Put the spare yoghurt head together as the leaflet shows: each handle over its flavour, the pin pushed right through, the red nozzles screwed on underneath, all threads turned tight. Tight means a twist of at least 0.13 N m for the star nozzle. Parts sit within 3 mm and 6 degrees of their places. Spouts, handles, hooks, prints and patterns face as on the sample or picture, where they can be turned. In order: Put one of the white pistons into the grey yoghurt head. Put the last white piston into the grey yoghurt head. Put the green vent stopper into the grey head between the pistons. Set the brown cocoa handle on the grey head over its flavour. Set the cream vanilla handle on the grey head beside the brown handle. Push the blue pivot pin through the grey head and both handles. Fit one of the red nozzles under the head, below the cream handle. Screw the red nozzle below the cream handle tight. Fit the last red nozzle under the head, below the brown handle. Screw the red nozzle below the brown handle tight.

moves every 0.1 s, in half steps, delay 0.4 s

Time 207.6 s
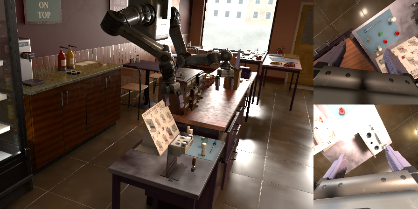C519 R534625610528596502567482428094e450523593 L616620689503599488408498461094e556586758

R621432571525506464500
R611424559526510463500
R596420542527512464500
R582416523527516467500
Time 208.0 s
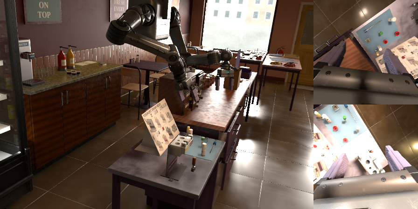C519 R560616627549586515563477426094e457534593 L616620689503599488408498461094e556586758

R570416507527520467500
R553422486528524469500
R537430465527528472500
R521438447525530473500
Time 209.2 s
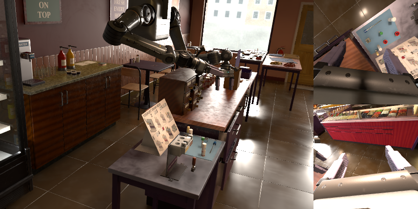C519 R585577610596527498496507400094e449529594 L616619689503599488408498461094e556586758

R463516466506516499500
R482510485503508501500
hold
hold
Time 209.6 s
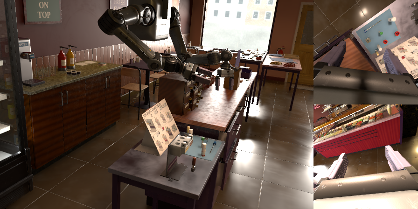C519 R570581593595524478472521406094e446519594 L616620689503599488408498461094e556586758

hold
hold
hold
B500500496
B500500489
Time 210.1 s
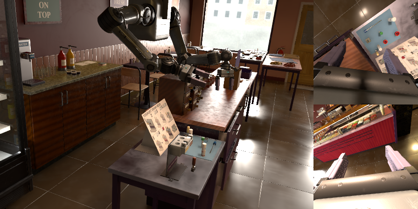C519 R567583591594524474469522408094e446518594 L616620689503599488408498461094e556586758

B500499481
B500499473
B500499466
B500499460
B500499454
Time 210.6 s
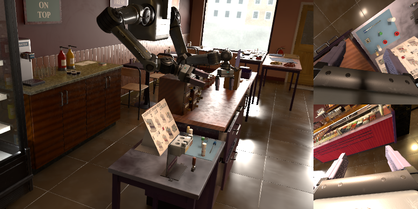C519 R564583590593524472467522408094e442518595 L615619687503599488407498463094e556586756

B500499447
B500499442
B500498437
B501498433
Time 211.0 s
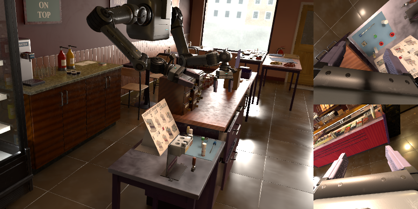C519 R544583581589524460455522413094e425518602 L607619670501599488403498475094e558586747

B501498429
B501498425
B501498423
B501498421
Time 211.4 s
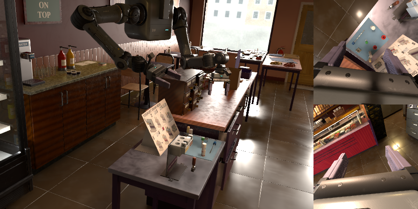C519 R513583573579524444439522424094e400518616 L592620648499599488400498495094e560586733

B501498419
B501498419
B502498419
B502498420
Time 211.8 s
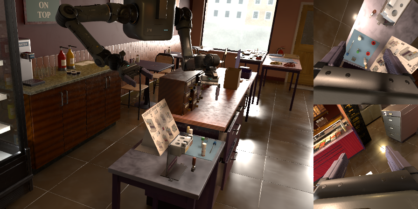C519 R480583571566524429425522438094e375518640 L572620628496599488401498515094e558586716

B502498422
R500500500 B501498424
B501498427
B501498430
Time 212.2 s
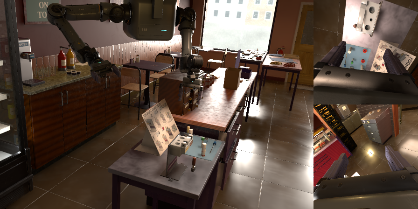C519 R439583578546524415412522459094e355518671 L543620610494599490408498540094e551586698

B501498434
B501498439
B502499444
B501499450
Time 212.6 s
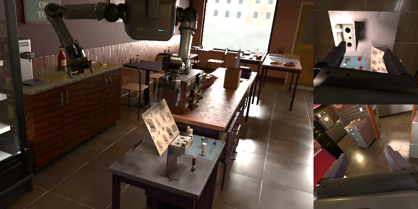C519 R404583593525524406404522481094e345518703 L513620600491599491420498560094e541586685

B501499456
B501499462
B501499469
B500499477
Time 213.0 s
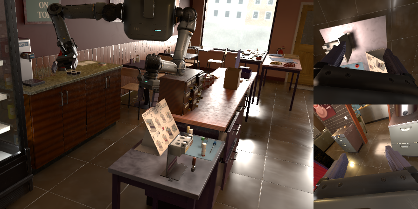C519 R380582610507524403403522499094e342518728 L488620597490599493433498574094e532586676

B500500484
B500500491
hold
hold
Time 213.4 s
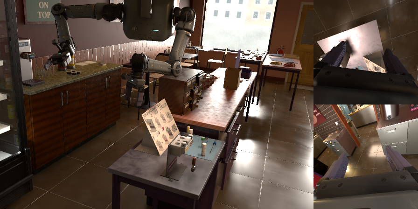C519 R366582624495524403403522510094e342518743 L472619598489599494442498581094e526586671

hold
hold
hold
R500504500 L500504500
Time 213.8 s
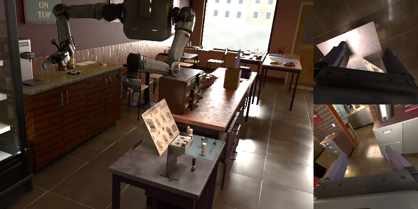C519 R364583626494524403403522512094e342518745 L470620598489599494443498582094e525586671

R500516500e500516500 L500516500e500516500
R500532500e500530500 L500532500e502534499
R501540502e500538500 L501540502e502542499
R500536500e500536500 L500534500e502538499
R500524500e500526500 L500524500e500526500
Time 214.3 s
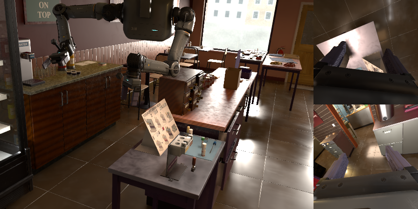C519 R364584626494524403403522512094e342520745 L470621598489599494443498582094e525587671

Le500510500
L499502498
hold
R500502500
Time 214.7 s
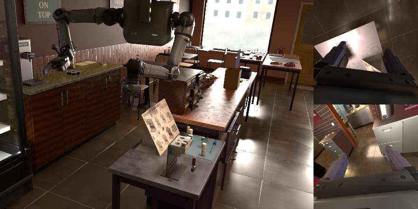C519 R364592626494524403403522512094e342527745 L470628598489599494443498582094e525595671

hold
L503502501
L507504500496504498500
L518510498491512494500
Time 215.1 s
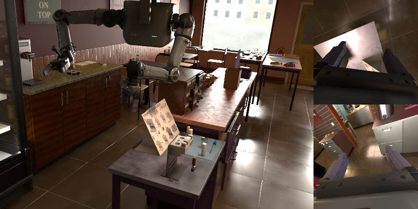C519 R364592626494524403403522512094e342527745 L470629598489599494443498582094e525595671

L532522499484524486500
L544530503477534481500
L552538513472546477500
L555544520470558474500
L549546531472564473500
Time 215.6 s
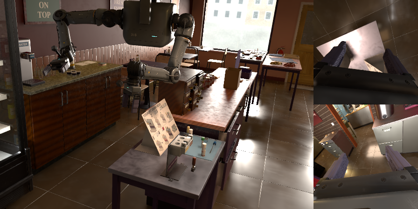C519 R364592626494524403403522512094e342527745 L473631598492599490449504586094e530597672

L546546540476566472500
L544550548480568475500
L547552553484570477500
L550554559488570477500
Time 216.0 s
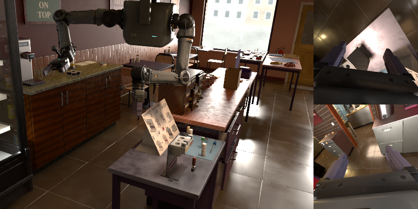C519 R364592626494524403403522512094e342527745 L484639601502595469488531594094e551601678

L557554559490570476500e605470525
L567554560492570475500e609456517
L579554557494568475500e602448517
L586550553495564477500e596440511
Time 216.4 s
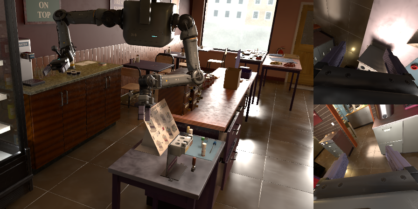C519 R364592626494524403403522512094e342527745 L495651612500589455544541580094e574599686

L595544545498560478500e589432504
L603538538498556478500e582426499
L606530531499554479500
L611522528500550481500
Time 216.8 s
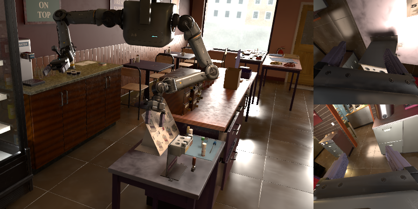C519 R364592626494524403403522512094e342527745 L513664627490587452588531536094e597587688

L613516524500546481500
L613508520500542481500
L606502517501538483500
L591496515501532486500
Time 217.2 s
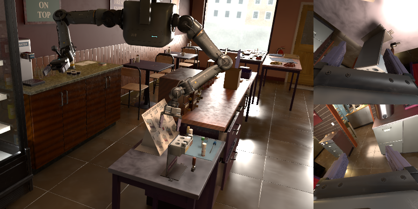C519 R364592626494524403403522512094e342527745 L537671634484588456599515496094e614570688

L570494511501524490500
L542496507501514494500
L521498504501508497500
L508500502
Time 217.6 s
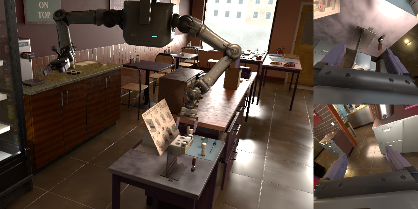C519 R364592626494524403403522512094e342527745 L558671638484590461595504469094e623554687

hold
hold
L506502501500492500460
L517506504500484500460
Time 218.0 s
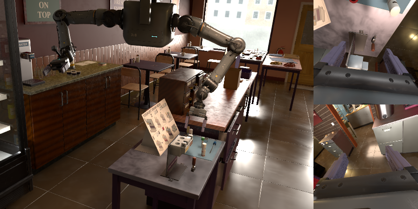C519 R364592626494524403403522512094e342527745 L567671639483591463591500459094e624549687

L534518510500468500460
L548530513500452500500
L555542518499444498500
L557550517499440498500
